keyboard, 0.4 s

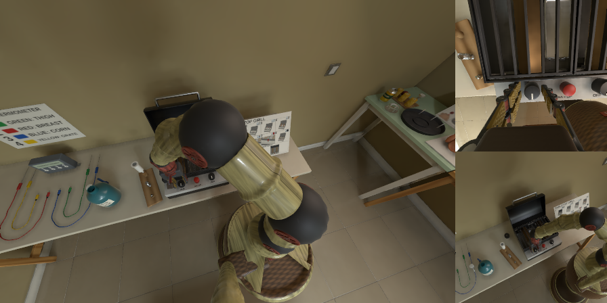R -255 787 299, 0 100 1, 97 0 24, 48. Base. Camera 942, 0 85 53, 100 0 0

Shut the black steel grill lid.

> z2
